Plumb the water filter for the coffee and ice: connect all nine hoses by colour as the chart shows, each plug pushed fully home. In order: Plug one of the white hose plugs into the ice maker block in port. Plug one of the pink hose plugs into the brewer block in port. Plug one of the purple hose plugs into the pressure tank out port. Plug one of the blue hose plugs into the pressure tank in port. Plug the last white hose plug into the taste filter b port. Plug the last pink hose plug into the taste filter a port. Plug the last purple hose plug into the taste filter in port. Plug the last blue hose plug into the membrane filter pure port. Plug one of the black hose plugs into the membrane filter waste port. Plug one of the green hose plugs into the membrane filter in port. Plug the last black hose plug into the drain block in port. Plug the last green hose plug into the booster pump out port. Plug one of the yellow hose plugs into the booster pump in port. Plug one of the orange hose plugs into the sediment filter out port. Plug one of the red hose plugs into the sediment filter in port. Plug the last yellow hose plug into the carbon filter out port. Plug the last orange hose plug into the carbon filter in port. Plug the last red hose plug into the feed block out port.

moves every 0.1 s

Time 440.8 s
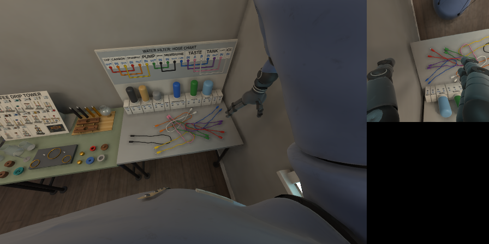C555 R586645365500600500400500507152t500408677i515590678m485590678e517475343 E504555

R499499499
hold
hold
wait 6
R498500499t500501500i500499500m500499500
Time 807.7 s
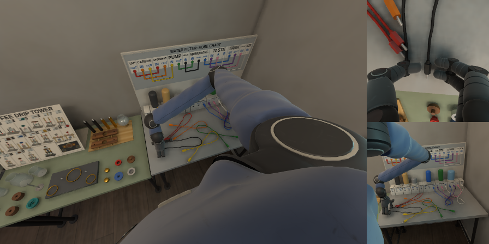C552 R456721357495598517515517403026t500475659i515523660m485524660e545596398 E466552

R500504499
R500505499
R500505498
R500504498
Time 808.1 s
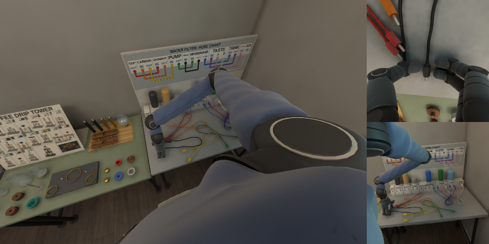C552 R456724357495598517515517403026t500475659i515523659m485523660e545597397 E466552

R500498499
Ri500502502
hold
hold
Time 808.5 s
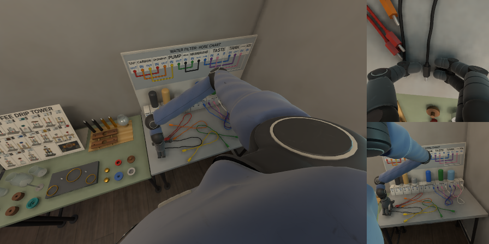C552 R456724357495598517515517403026t500475659i515523660m485523660e546597397 E466552

hold
hold
R500498495500498500500
R501498491500496500500
R501498490500495500500
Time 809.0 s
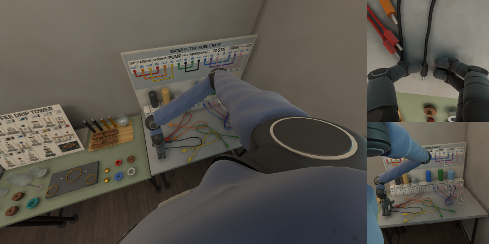C552 R456723355494599516518517403026t500475659i515523660m485523660e546597397 E466552

R501499490501495500500
R502499490501495500500
R502499491500495499500
R501499494
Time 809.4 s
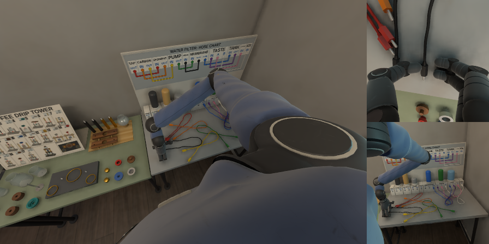C552 R457723351493598516526517405026t500475659i515523660m485523660e545598397 E466552

R500499497500499500500
hold
hold
R500498499
R500496499
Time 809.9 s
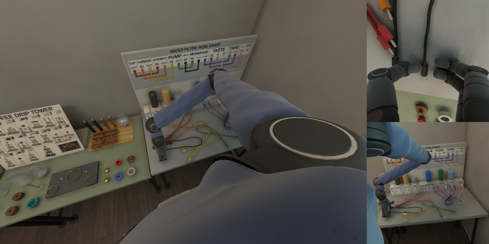C552 R457723351493598516526517405026t500475659i515523660m485523660e545598397 E466552

R500494499
R499493499
R499493499
R500494498
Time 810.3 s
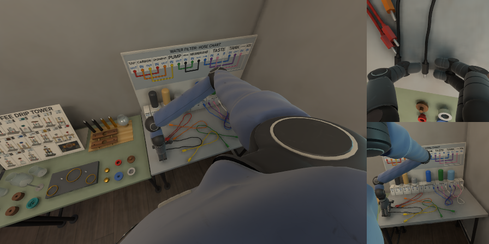C552 R457721351493598516526517405026t500475659i515523660m485523660e545597397 E466552

R500495499498497499500
R500497502494492497500
R499499504491488496500
R499500504489487497500
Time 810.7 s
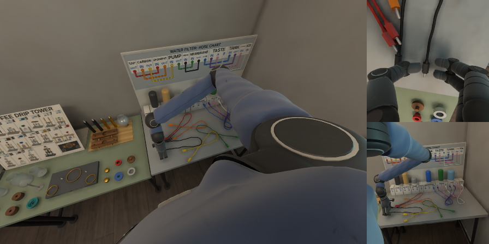C552 R457720352495600508537509408026t500475659i515523660m485523660e547594398 E466552

R498500503491489498500
R499502501
R500504499499499499500
R500504499
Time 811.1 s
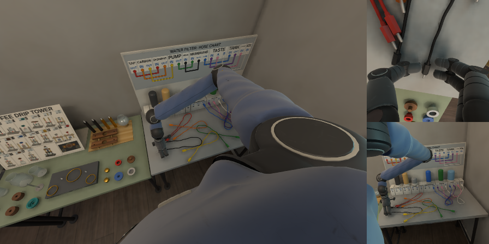C552 R457722352497600499546500411026t500475659i515523660m485523660e549594398 E466552

R500504499e500500500
R500505498
R500504499
R500504499
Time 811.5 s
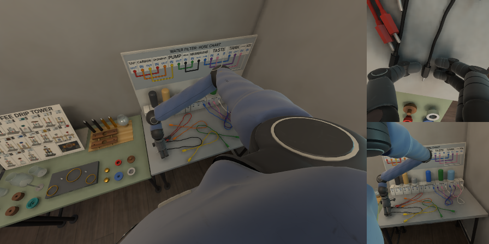C552 R457724352498600499546500411026t500475659i515523660m485523660e548594398 E466552

R500504499
R500498499
hold
R499499499
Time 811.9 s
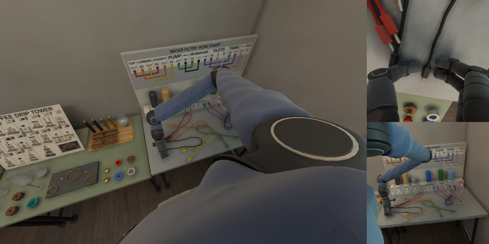C552 R457724353498600499546500411026t500475659i515524660m485524660e548595398 E466552

hold
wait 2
Rt500504500i500497500m500497500
Rt500506500i500495500m500495500
Ri500495500
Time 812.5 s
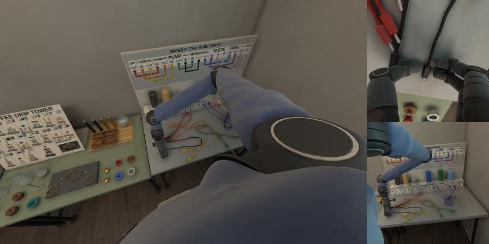C552 R457724353498600499546500411021t500478659i515521660m485521660e548595398 E466552

Ri500495500m500495500
Rt500502500i500495500m500495500
Rt500503500i500495500m500495500
Rt500503500i500495500m500495500
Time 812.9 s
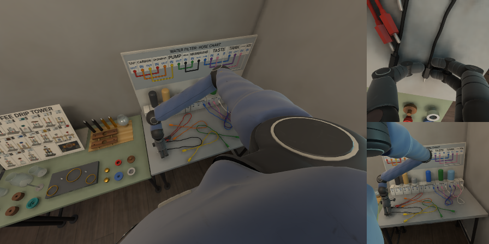C552 R457724353498600499546500411012t500481659i515516660m485516660e548595398 E466552

Rt500499500i500495500m500501500
R500501499i500495500m500501500
Ri500494499
Ri500495500
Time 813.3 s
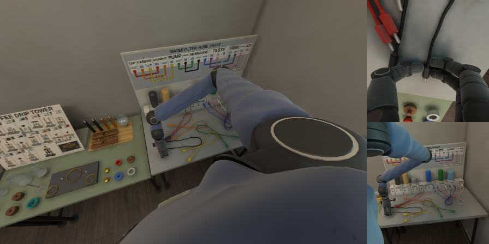C552 R457725353498600499546500411012t500480659i515512660m485516660e548595398 E466552

R499501499i500495500
R499502499t500502500i500499500m500499500
Rt500507497i500496498m500495498
R500501499t500512494i500492495m500491495
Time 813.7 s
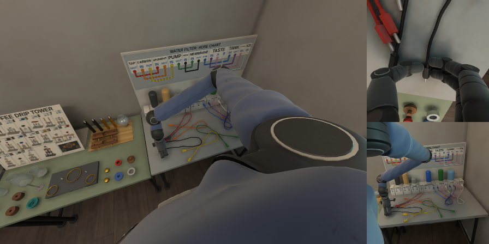C552 R457725353498600499546500411010t500480659i515510660m485516660e548595398 E466552

Rt500515492i500489494m500488494
R500501499t500515492i500489494
hold
hold
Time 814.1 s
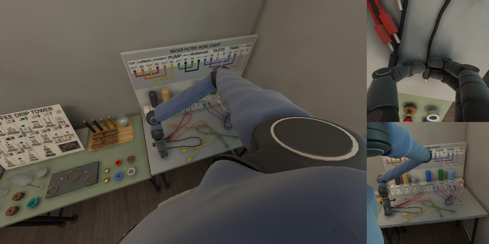C552 R457725353498600499546500411007t500483658i515510659m485515659e548595398 E466552

R502486501500502500500
R506470504501505501500i500488494
R513457511502510501500
R521451518502515500500
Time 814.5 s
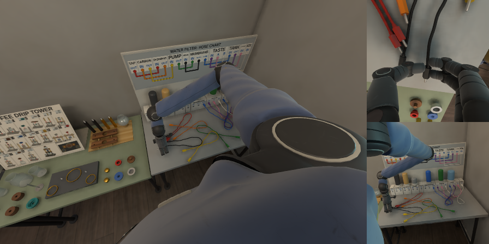C552 R460714355496600501538502408007t500483658i515510659m485515660e554589399 E466552

R526448523503518500500e536465505
R528450524503520500500e536464503
R528450525504521501500
R529453526505521502500
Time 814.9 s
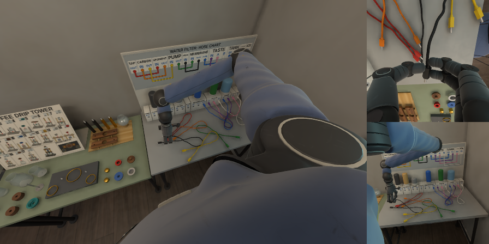C552 R470694365496600506513506401007t500483658i515510660m485515660e570574400 E466552

R534463531506522503500
R540475536506522503500
R544487539504522502500e553486483
R545495540503521500500e547489483
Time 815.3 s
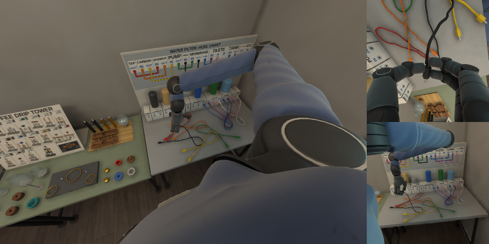C552 R488680383495599516476514404007t500483658i515510660m485515660e593566395 E466552

R544499541502521499500e541493483
R544501541502521498500e534493485
R542507540502521496500t500513493i500489495
R542513539501521495500t500514492i500488494m500488494
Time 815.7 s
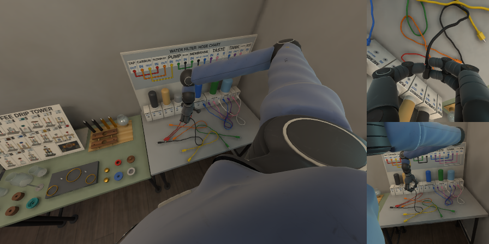C552 R508682402503598519447517417007t500483658i515510660m485515660e607562389 E466552

R541519538500520494500e503495498
R541522538500520493500e497494502
R539522538502521495500e499502500
R540524538503521496500e502509498
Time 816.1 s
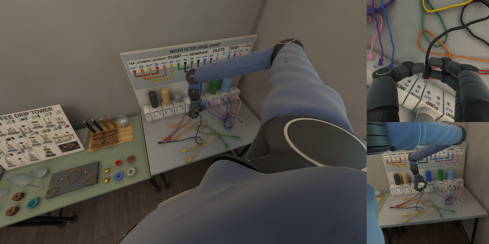C552 R527692420517597515425523438007t500483658i515510660m485515660e608562388 E466552

R537524540503519496500e496510501
R531526542502517496500e488511505
R513528543502513497500e474515511
R496528543502508497500e462519515
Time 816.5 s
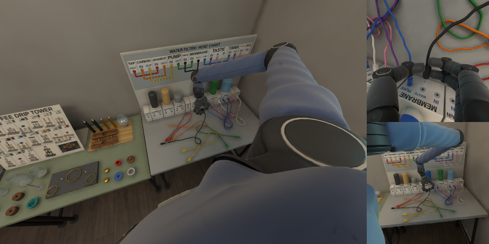C552 R539705439525596511412528460007t500483658i515510660m485515660e602566390 E466552

R490522535502503497500e465515513
R491514523
R495506510502500499500
hold
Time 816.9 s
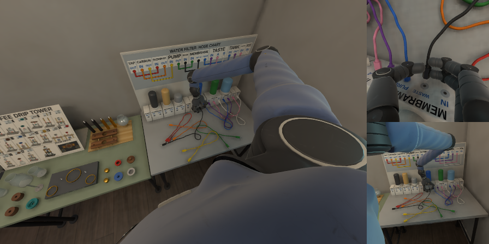C552 R537712450528595511412530464007t500483658i515510660m485515660e592571394 E466552

R499498498t500513493i500489494m500489495
Rt500510494i500491495m500491496
hold
hold
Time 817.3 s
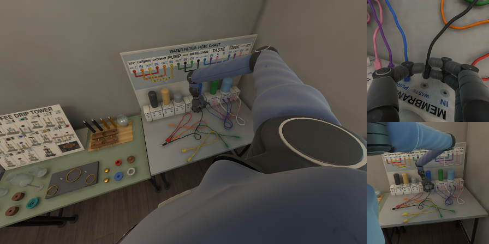C552 R536712450529595512412531464007t500483658i515510660m485515660e591571394 E466552

R498498499
R498498499
R499498499
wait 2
R500498500500499500500
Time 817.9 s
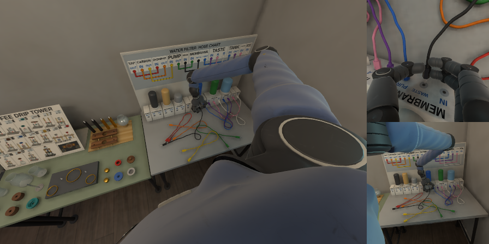C552 R536712451529595512412531464007t500483658i515510660m485515660e591571394 E466552

R500497502499498500500
R500496503
R499497504
R499498504
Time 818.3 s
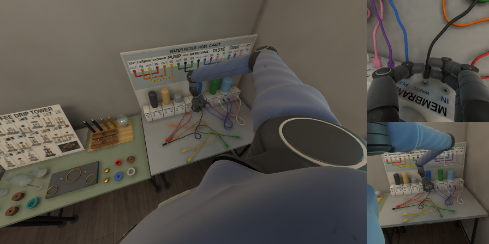C552 R536712452528595512413531462007t500483658i515510660m485515660e590571395 E466552

R498498504
R498498504
R498498504
R498498505500500500500t500512493i500490494m500490495
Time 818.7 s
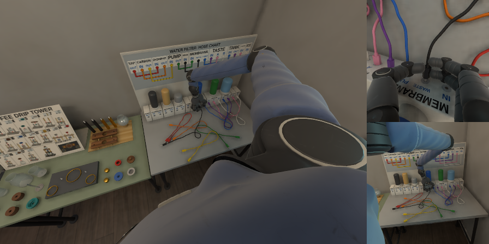C552 R535712454528595512413531462007t500483658i515510660m485515660e589571395 E466552

R497498506t500514493i500489494m500489495
R497498505500501500500t500515491i500488493m500487494
R497497505500502500500
R496497507
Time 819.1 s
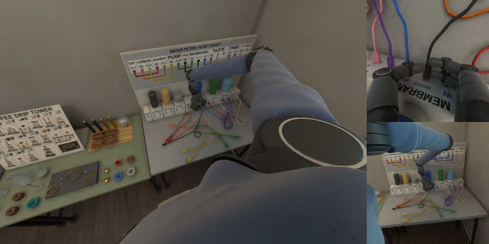C552 R535712456529595511412531463007t500483658i515510660m485515660e587572396 E466552

R495498509499501500500
R495497509
hold
hold
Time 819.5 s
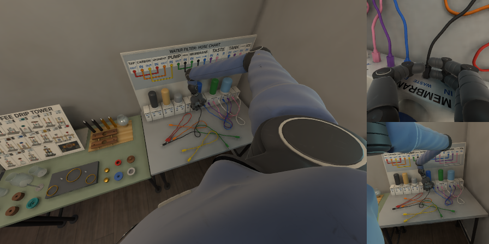C552 R534712458529595510412530463007t500483658i515510660m485515660e585572397 E466552

hold
hold
hold
R499498501t500513493i500489494m500489495
R500498497t500506496i500498497m500496497
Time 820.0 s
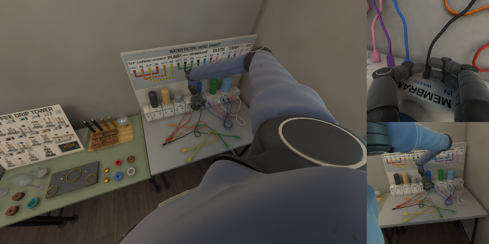C552 R534712458529595510412530463007t500483658i515510660m485515660e586572397 E466552

R500498497t500496500i500509499m500505499
R500498497t500492501i500513500m500509500
Rt500492502i500513500m500509501
R500497497t500493501i500508501m500506501
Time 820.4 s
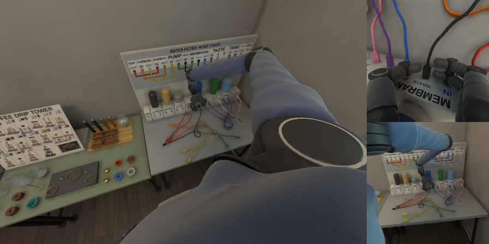C552 R534712456529595510412530464025t500475660i515523660m485523660e587572396 E466552

Rt500498499i500502500m500502500
R500495497t500501499
R499485490
R499474480500498500500
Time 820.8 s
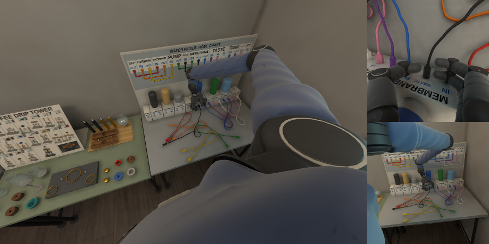C552 R534708453529595510412530463026t500475659i515523660m485524660e589571395 E466552

R505472465500491501500e530483491
R513476453499483501500
R518485453499475502500
R518493461498470502500
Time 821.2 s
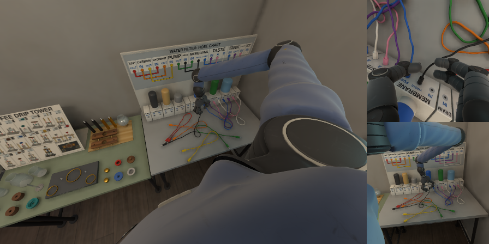C552 R540699436522596518427528438026t500475659i515523660m485524660e607564389 E466552

R519498466497468502500
R518500468497467502500
R519500468497466502500
R519499468497466502500
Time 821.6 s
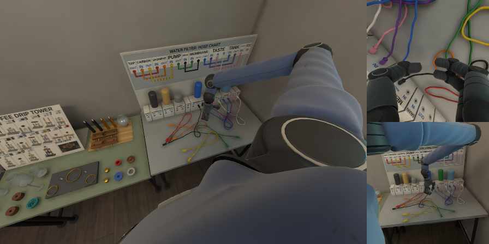C552 R548700422510597522467524409026t500475659i515523660m485524660e627561376 E466552

R519498468497467502500
R519499468496467502500
R519500469496467502500
R518499470497467501500
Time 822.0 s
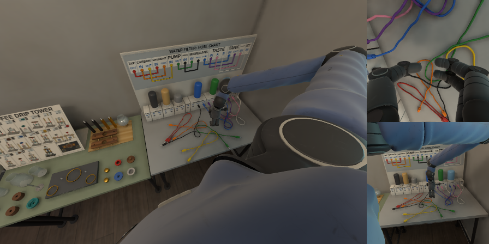C552 R555700409498598519516519403026t500475659i515523660m485524660e644558361 E466552

R518499469497466500500
R518499469496466500500
R518499470496467500500
R519499469497467499500
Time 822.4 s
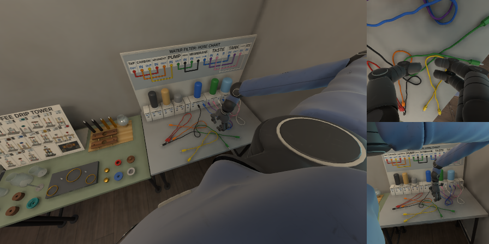C552 R563700395491599511562514423026t500475659i515523660m485524660e654555349 E466552

R517499469497467499500
R517499469497467498500e513497480
R518499469498467498500e512498480
R516499470498467498500e510497483
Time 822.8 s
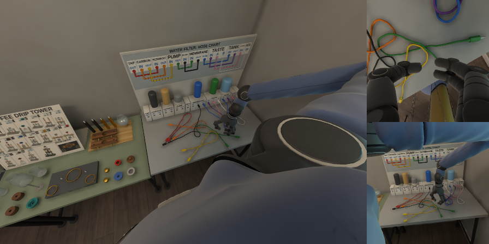C552 R571700382490599503592510463026t500475659i515523660m485524660e661553340 E466552

R517499469498467497500e508496487
R516500470499467496500e507497489
R515505473499467496500
R512510479499467497500
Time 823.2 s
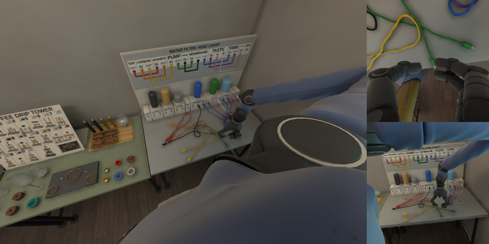C552 R578702370495600498599505514026t500475659i515523660m485524660e663552336 E466552

R507522486500468497500
R503533492500471496500
R501533496500479497500
R500525499501489498500
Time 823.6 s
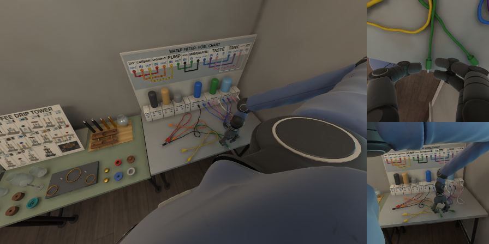C552 R580714367500600497588501548026t500475659i515523660m485524660e658555344 E466552

R500513498501496499500
hold
hold
hold
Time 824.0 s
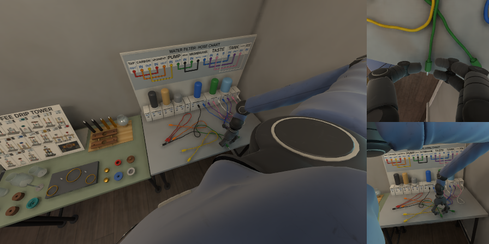C552 R580718367501600498586500551026t500475659i515523660m485524660e656556347 E466552

R499499500
hold
R500499500
R500499500
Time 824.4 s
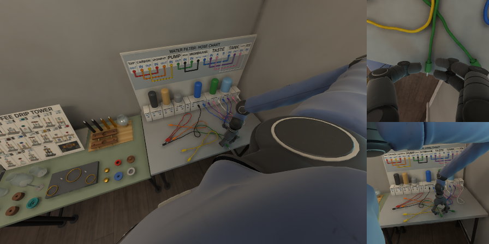C552 R580718367501600498586500551026t500475659i515523660m485524660e656556347 E466552

hold
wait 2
R500501499
R501503499
R501504499
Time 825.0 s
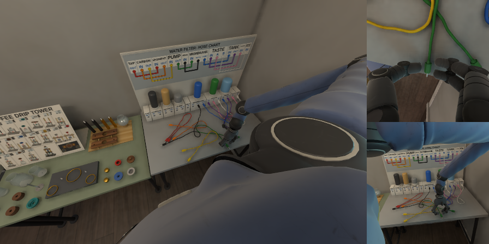C552 R580719367501600498586500551026t500475659i515523660m485524660e656556347 E466552

R501504499
R501504498
R501504498500499500500
R500504498
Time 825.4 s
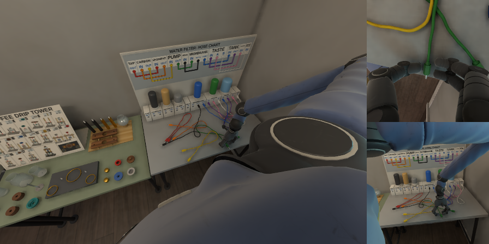C552 R581721367501600497586500551026t500475659i515523660m485524660e655557348 E466552

R500504498
R500504499
R499504499
R499504499
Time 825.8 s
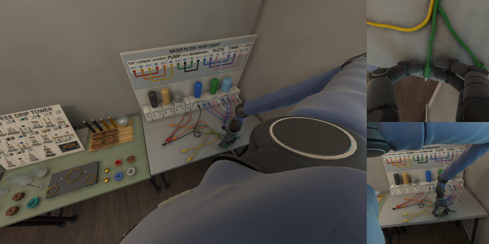C552 R581724367501600497585500552026t500475659i515523660m485524660e654558350 E466552

R500504499
R500504499
R500498499
Rm500500501
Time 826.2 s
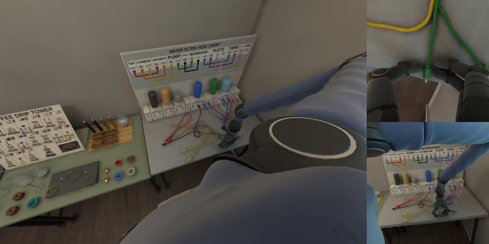C552 R581725368501600498586500552025t500475658i515523660m485524660e654558350 E466552

hold
hold
hold
hold
Rt500505500i500496501m500495500
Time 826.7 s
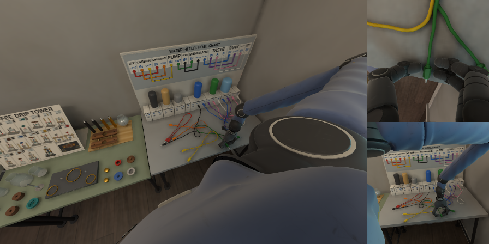C552 R581725367501600498586500552025t500475659i515523660m485524660e653558350 E466552

R500500499
R500501499i500495500m500495500
R500501498t500503500i500495500m500495500
R500501498m500495500
